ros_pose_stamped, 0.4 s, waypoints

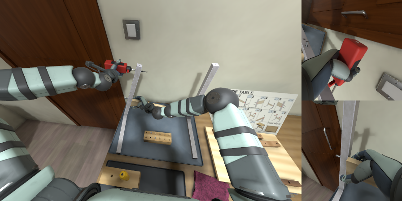R 549 163 197, 4 88 -47, 99 3 15, 50, tips 13 8 105, 17 71 105, 3 71 106, -11 71 102. L 631 220 431, 91 -25 34, -40 -24 89, 9, tips 18 -27 101, 18 -51 104, 4 -45 101, -9 -53 101. Base. Head 6 48. Camera 134 10 699, 67 6 -74, 10 -100 0
right_pose: {position: {x: 0.5485, y: 0.1632, z: 0.1970}, orientation: {x: -0.568, y: -0.641, z: -0.403, w: 0.324}}
right_gripper: {position: 0.0498}
right_thumb: {thumb_x: 0.0127, thumb_y: 0.0085, thumb_z: 0.1046}
right_index: {index_x: 0.0173, index_y: 0.0710, index_z: 0.1053}
right_middle: {middle_x: 0.0034, middle_y: 0.0708, middle_z: 0.1057}
right_ring: {ring_x: -0.0106, ring_y: 0.0713, ring_z: 0.1018}
left_pose: {position: {x: 0.6313, y: 0.2205, z: 0.4310}, orientation: {x: 0.509, y: 0.268, z: 0.600, w: 0.557}}
left_gripper: {position: 0.0087}
left_thumb: {thumb_x: 0.0177, thumb_y: -0.0266, thumb_z: 0.1006}
left_index: {index_x: 0.0182, index_y: -0.0507, index_z: 0.1037}
left_middle: {middle_x: 0.0038, middle_y: -0.0451, middle_z: 0.1007}
left_ring: {ring_x: -0.0093, ring_y: -0.0533, ring_z: 0.1012}
base: {forward: 0.0000, left: 0.0000, turn_left: 0.000}
head: {pan: 0.097, tilt: 0.835}

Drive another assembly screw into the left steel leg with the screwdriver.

right_pose: {position: {x: 0.5483, y: 0.1628, z: 0.1971}, orientation: {x: -0.567, y: -0.641, z: -0.403, w: 0.324}}
right_gripper: {position: 0.0497}
right_thumb: {thumb_x: 0.0125, thumb_y: 0.0075, thumb_z: 0.1047}
right_index: {index_x: 0.0172, index_y: 0.0709, index_z: 0.1053}
right_middle: {middle_x: 0.0034, middle_y: 0.0707, middle_z: 0.1057}
left_pose: {position: {x: 0.6313, y: 0.2050, z: 0.4283}, orientation: {x: 0.509, y: 0.268, z: 0.599, w: 0.557}}
left_gripper: {position: 0.0000}
left_thumb: {thumb_x: 0.0214, thumb_y: -0.0624, thumb_z: 0.0826}
left_index: {index_x: 0.0153, index_y: -0.0177, index_z: 0.0867}
left_middle: {middle_x: 0.0039, middle_y: -0.0425, middle_z: 0.0996}
left_ring: {ring_x: -0.0086, ring_y: -0.0475, ring_z: 0.0996}
